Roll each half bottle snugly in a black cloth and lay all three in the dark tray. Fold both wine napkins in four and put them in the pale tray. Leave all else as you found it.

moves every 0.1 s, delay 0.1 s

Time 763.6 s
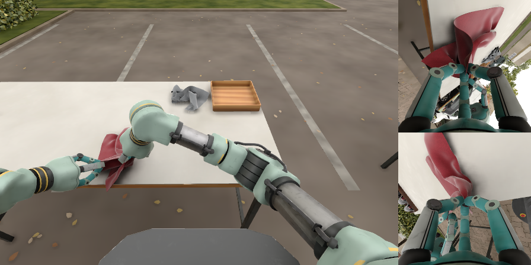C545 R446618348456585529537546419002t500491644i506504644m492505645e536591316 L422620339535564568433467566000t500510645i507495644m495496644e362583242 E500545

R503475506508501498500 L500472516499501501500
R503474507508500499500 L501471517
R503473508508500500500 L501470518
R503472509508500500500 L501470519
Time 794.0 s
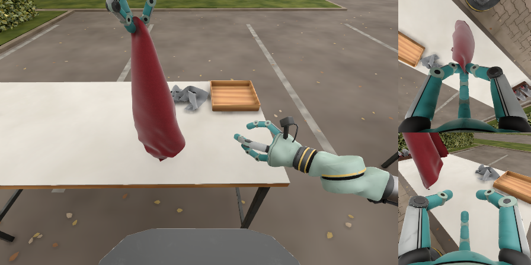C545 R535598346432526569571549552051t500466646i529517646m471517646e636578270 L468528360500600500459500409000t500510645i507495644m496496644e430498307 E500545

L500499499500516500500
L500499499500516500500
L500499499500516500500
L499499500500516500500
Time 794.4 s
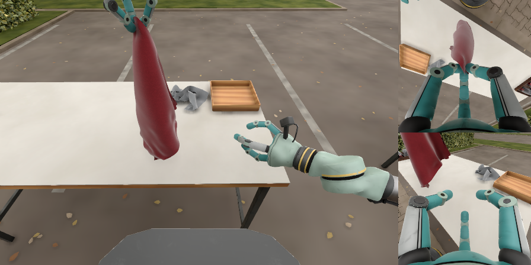C545 R535598346432525569571549552051t500466646i529517646m471517646e635578270 L468528360500600500441500419000t500510645i507495644m496496644e431497307 E500545

L499499500500516500500
L499499500500516500500
L500499499500516500500
L500499499501516500500
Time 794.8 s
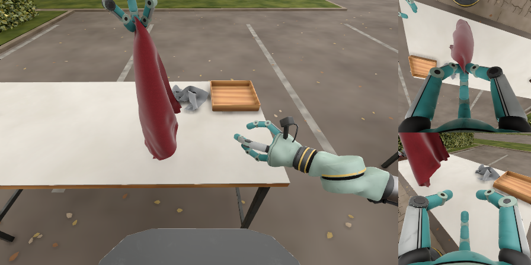C545 R535598346432526569571549552051t500466646i529517646m471517646e636578270 L469528361500600500426500433000t500510645i507495644m496496644e432496307 E500545

L499499500501516500500
L499499500500516500500
L499499500500516500500
L500499499500516500500
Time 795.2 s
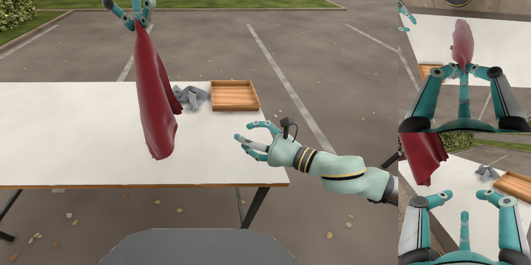C545 R535598346432526569571549552051t500466646i529517646m471517646e636578270 L469528362500600500414500449000t500510645i507495644m496496644e433496307 E500545

L500499499500516500500
L500499499500516500500
L499499500500516500500
L499499500500516500500
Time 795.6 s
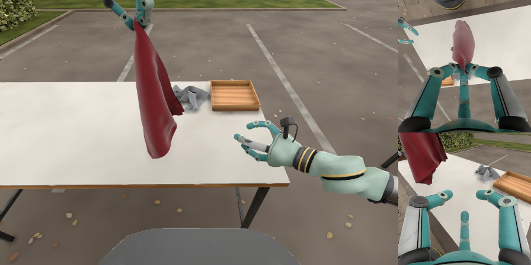C545 R535598346432525569571549552051t500466646i529517646m471517646e635578270 L469528362500600500405500468000t500510645i507495644m496496644e434496307 E500545

L499499500500516500500
L500500500500516500500
L500500499500516500500
L499499499500516500500
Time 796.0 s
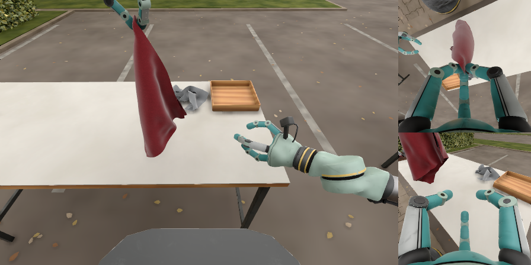C545 R535598346432526569571549552051t500466646i529517646m471517646e635578270 L470528363500600500401500488000t500510645i507495644m496496644e435495307 E500545

L499499499500516500500
L499499500500516500500
L499499500500515500500
L499499499501514500500
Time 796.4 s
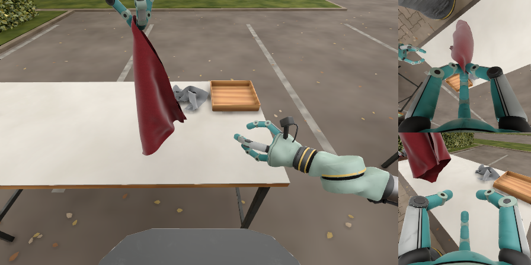C545 R535598346432526569571549552051t500466646i529517646m471517646e636578270 L470528363499600500400500508000t500510645i507495644m496496644e436495307 E500545

L499499499501512500500
L499499499500510500500
L499499499500508500500
L500499498500507500500
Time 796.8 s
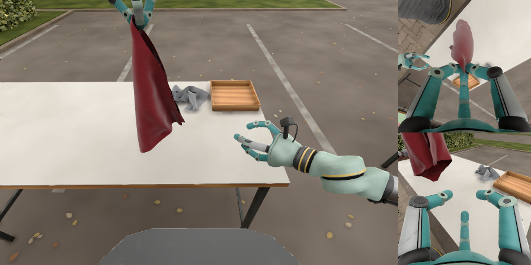C545 R535598346432526569571549552051t500466646i529517646m471517646e636578270 L470528364499600500402499521000t500510645i507495644m496496644e437495307 E500545

L499500498500506500500
L499499498500504500500
hold
L499499498500501500500
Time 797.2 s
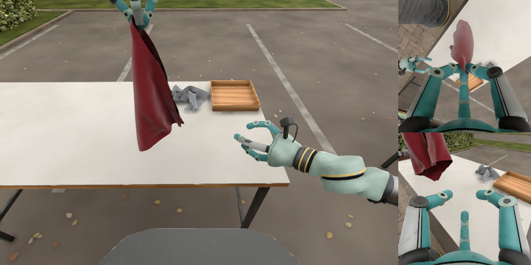C545 R535598346432526569571549552051t500466646i529517646m471517646e635578270 L470528364499600500404499527000t500510645i507495644m496496644e437495306 E500545

hold
hold
hold
hold
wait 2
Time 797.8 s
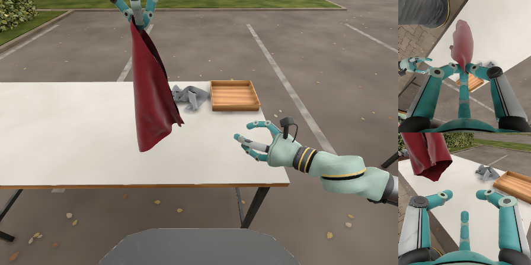C545 R535598346432526569571549552051t500466646i529517646m471517646e635578270 L470528364499600500404499527000t500510645i507495644m496496644e437495306 E500545

hold
hold
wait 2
R498498499501500499500t500501500i499500500m501499500
R497497499503500498500i499499500m502499500e499498504
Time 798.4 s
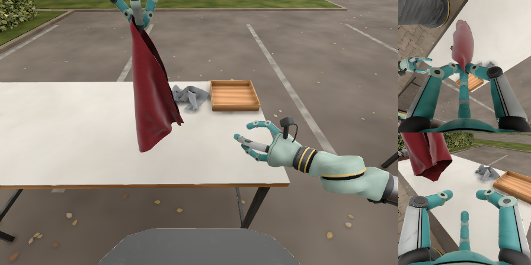C545 R535598346432526569571549552051t500466646i529517646m471517646e635578270 L470528364499600500404499527000t500510645i507495644m496496644e437495306 E500545

R496496499506500498500t500506499i493496498m508495498e498500504
R495495499508500498500t500501500i499500500m501499500e498502504
R494495499510500497500t500506499i493496498m507496498e497505504
R493494499512500496500t500500501i501501501m498501501e496506505
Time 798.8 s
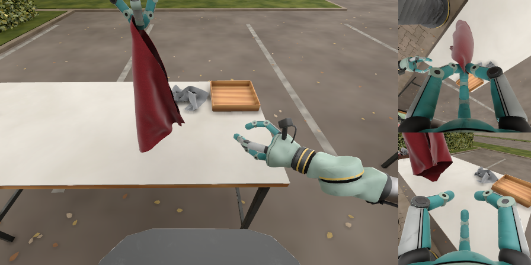C545 R534597346433522571572543555043t500469646i525515645m475514646e635578271 L470528364499600500404499527000t500510645i507495644m496496644e437495306 E500545

R491493499515500495500t500504499i496497499m505497499e495508506
R490493500517499495500t500499501i503501502m497502502e493509507
R489494500517499495500i502501501m498501501e492510508
R489494501517500494500t500498501e493510508
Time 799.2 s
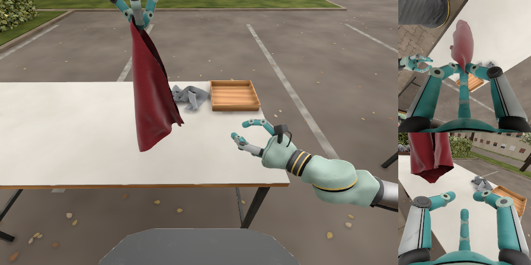C545 R531595346433513573573527562040t500471646i524514646m476514646e633581273 L470528364499600500404499527000t500510645i507495644m496496644e437495306 E500545

R488495500518500494500e491510510
R488495501518500494500e491509510
R488495501518500495500e490508511
R487495502518500495500e490508512
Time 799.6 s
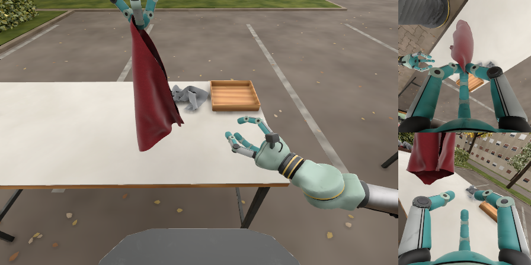C545 R527593347434501575575507566043t500470647i526515646m474515647e630584276 L470528364499600500404499527000t500510645i507495644m496496644e437495306 E500545

R487496502518500494500e489511511
R486496502518499494500
R486497502517499494500
R486497502517500495500
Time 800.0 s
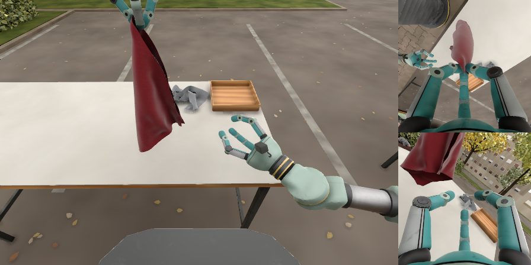C545 R523592348433489573574487566043t500470647i526515646m474515647e626589279 L470528364499600500404499528000t500510645i507495644m496496644e438495306 E500545

R486497503518500495500
R486498503518500495500
R486498504518500494500
R486499504517500494500
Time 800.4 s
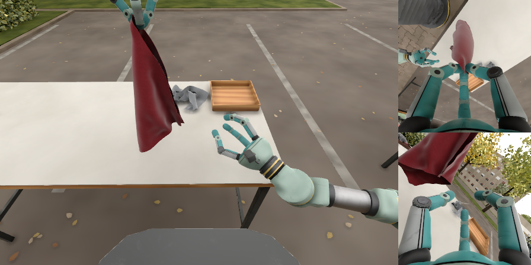C545 R518591349432478569572468561043t500470647i526515646m474515647e622594282 L470528364499600500404499527000t500510645i507495644m496496644e438495306 E500545

R485499504517500494500
R485500504517499494500
R485499506518499495500
R484500508518500495500
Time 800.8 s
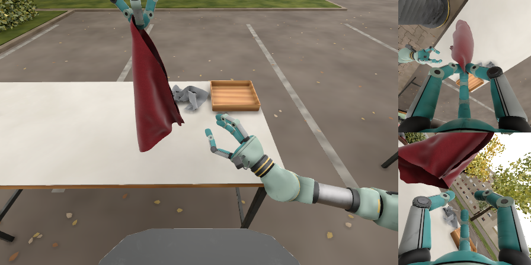C545 R513591351429468563569450552043t500470647i526515646m474515647e617597285 L470528364499600500404499527000t500510645i507495644m496496644e438495306 E500545

R483500509518500495500
R483501510517500494500
R484501509516499494500
R485501508514500495500
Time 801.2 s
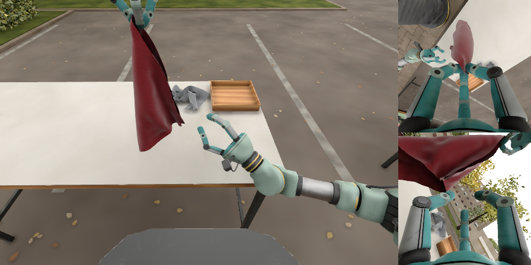C545 R507591355427460555565435539043t500470647i526515646m474515647e610599291 L470528364499600500404499527000t500510645i507495644m496496644e438495306 E500545

R487500507512500496500
R489500506510500497500
R492500505507500498500
R494500503505500498500
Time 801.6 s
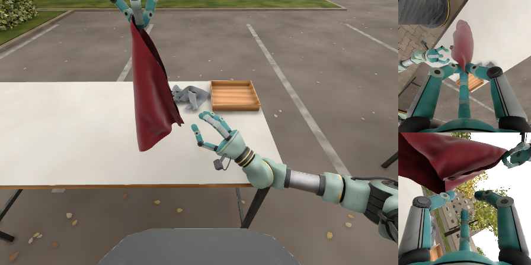C545 R503592358425456548562427529043t500470647i526515646m474515647e605599295 L470528363499600500404499527000t500510645i507495644m496496644e438495306 E500545

hold
hold
hold
R499500500499499501500
R499501500497498502500
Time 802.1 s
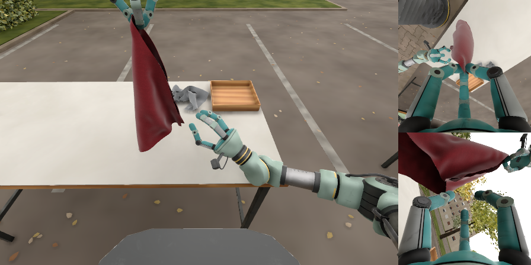C545 R502592358424455547561425527043t500470647i526515646m474515647e605599296 L470527363499600500404499527000t500510645i507495644m496496644e437495306 E500545

R499503501495497503500
R499505501493496504500
R498507502491495506500
R497507502489493507500
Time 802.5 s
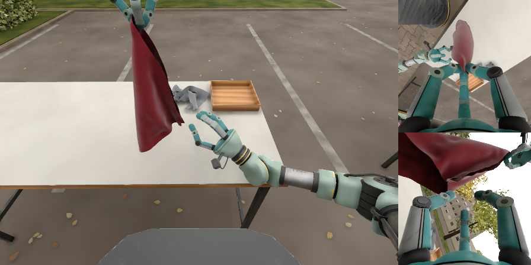C545 R501594359424455547563430534043t500470647i526515646m474515647e603599296 L470527363499600500404499527000t500510645i507495644m496496644e438495306 E500545

R496508503488493507500
R495507503488493507500
R494506503488493507500
R494505502488493508500
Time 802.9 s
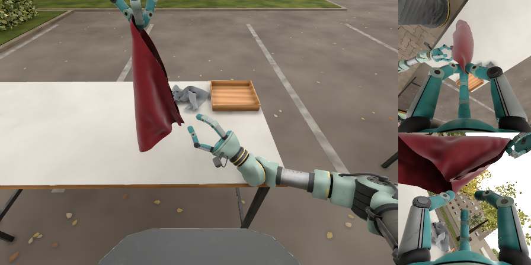C545 R500597361424455547565442550043t500470647i526515646m474515647e601600298 L470528363499600500404499527000t500510645i507495644m496496644e438495306 E500545

R493504503488493508500
R493503503488493507500
R492501503491494506500
R491500503493496504500
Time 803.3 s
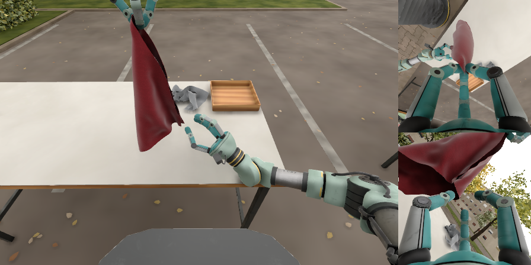C545 R498599362424455547565457563043t500470647i526515646m474515647e598601299 L470528363499600500404499527000t500510645i507495644m496496644e438495306 E500545

R488499503
R486499504498499501500
R483499504
R481499504
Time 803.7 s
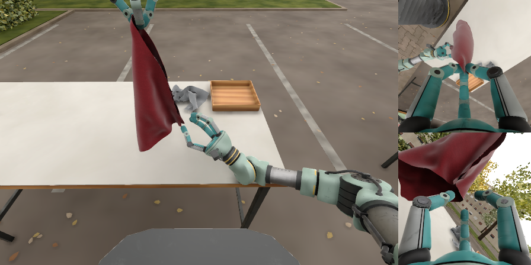C545 R494599364424454547564462567043t500470647i526515646m474515647e594602301 L470527363499600500404499527000t500510645i507495644m496496644e438495306 E500545

R481499503
R482498503
R485498502
R487497502
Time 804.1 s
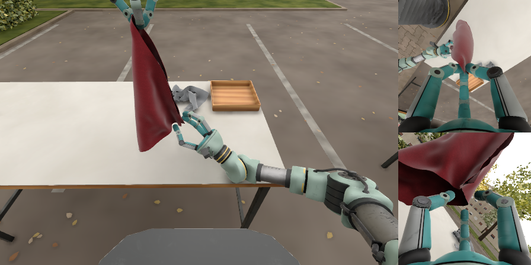C545 R487599365424454547564462567043t500470647i526515646m474515647e588603303 L470528363499600500404499527000t500510645i507495644m496496644e438495306 E500545

R491493501
R493488500
R496484499
R498482498
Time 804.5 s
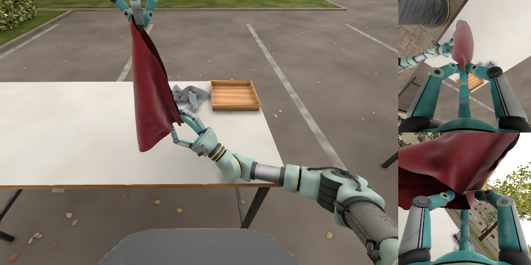C545 R484597366424454547564462567043t500470647i526515646m474515647e586603304 L470528363499600500404499527000t500510645i507495644m496496644e438495306 E500545

R500481498
R501481498
R502484498
R504488498
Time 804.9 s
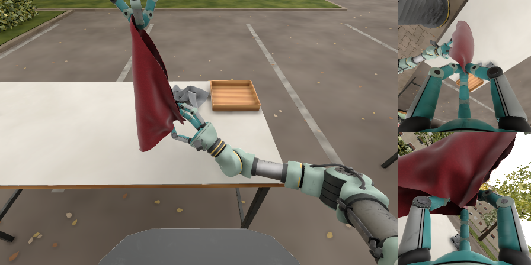C545 R484591366424454547564462567043t500470647i526515646m474515647e588601305 L470527363499600500404499527000t500510645i507495644m496496644e438495306 E500545

R507492498
R509495497
R509497497
R508498497
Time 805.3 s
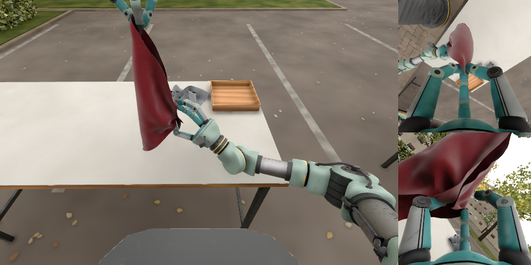C545 R486588366424455547564462567043t500470647i526515646m474515647e591600304 L470528363499600500404499527000t500510645i507495644m496496644e438495306 E500545

hold
hold
hold
hold
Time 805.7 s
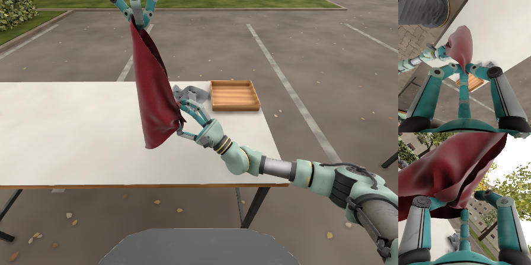C545 R488588365424454547564462567043t500470647i526515646m474515647e592600304 L470527363499600500404499527000t500510645i507495644m496496644e437495306 E500545

hold
hold
hold
hold
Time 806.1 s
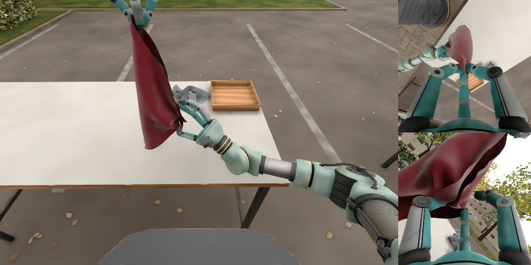C545 R488588365424454547564462567043t500470647i526515646m474515647e592600304 L470528363499600500404499527000t500510645i507495644m496496644e438495306 E500545

hold
hold
hold
hold
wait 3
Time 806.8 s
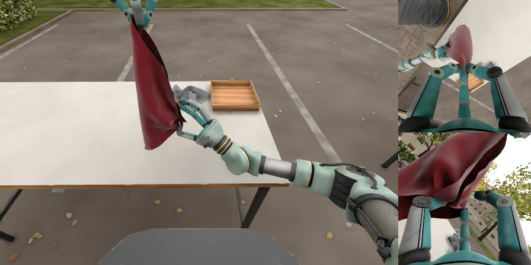C545 R488588365424454547564462567043t500470647i526515646m474515647e592600304 L470527363499600500404499527000t500510645i507495644m496496644e438495306 E500545

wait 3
R500498500
R501498502
R502498504
R502498505
R503498506
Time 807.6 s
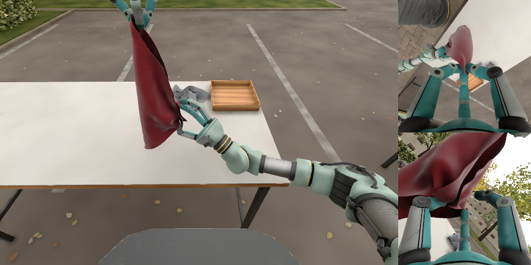C545 R488588367424454547564462567043t500470647i526515646m474515647e592599304 L470527363499600500404499527000t500510645i507495644m496496644e438495306 E500545

R505498507
R506498506
R507498505
R508497503
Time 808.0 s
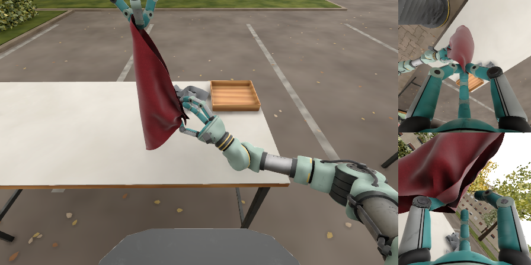C545 R490588369424454547564462567043t500470647i526515646m474515647e593597305 L470528363499600500404499527000t500510645i507495644m496496644e438495306 E500545

R509497503
R509497502
R508498501
R507498499e504493502
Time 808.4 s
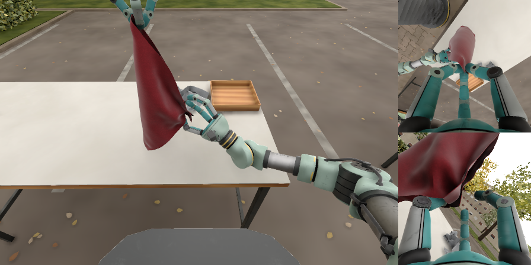C545 R493588371424454547564462567043t500470647i526515646m474515647e595596305 L470527363499600500404499527000t500510645i507495644m496496644e438495306 E500545

R505498499e502494502
hold
hold
L499500498
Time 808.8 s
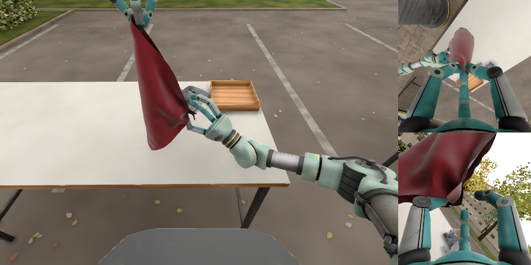C545 R495588371424454547564462567043t500470647i526515646m474515647e596595305 L470528363499600500404499527000t500510645i507495644m496496644e437495306 E500545

hold
hold
hold
hold
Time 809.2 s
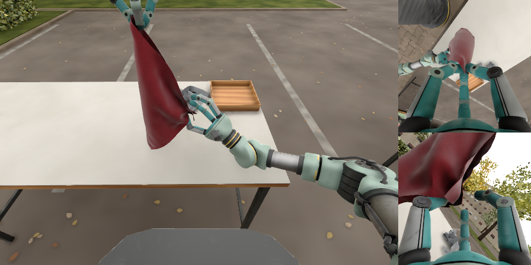C545 R495588371424454547564462567043t500470647i526515646m474515647e596595305 L470528363499600500404499527000t500510645i507495644m496496644e437495306 E500545

hold
hold
hold
hold
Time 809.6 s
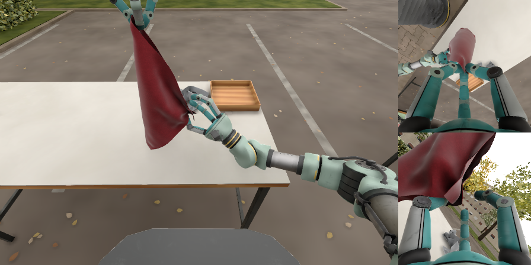C545 R495588371424454547564462567043t500470647i526515646m474515647e596595305 L470528363499600500404499527000t500510645i507495644m496496644e437495306 E500545

hold
hold
hold
hold
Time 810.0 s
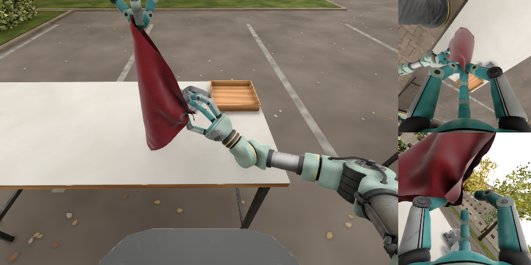C545 R495588371424454547564462567043t500470647i526515646m474515647e596595305 L470528363499600500404499527000t500510645i507495644m496496644e437495306 E500545

hold
R498499498501500499500
R497499498502500498500
R495499498503500498500
R493499497504500497500
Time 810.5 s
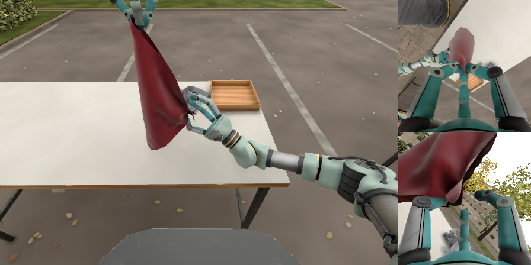C545 R495588371424455546563460566043t500470647i526515646m474515647e595595305 L470528363499600500404499527000t500510645i507495644m496496644e437495306 E500545

R491500497505501496500
R491501497506501495500
R491502497506501495500
R491502497507501495500
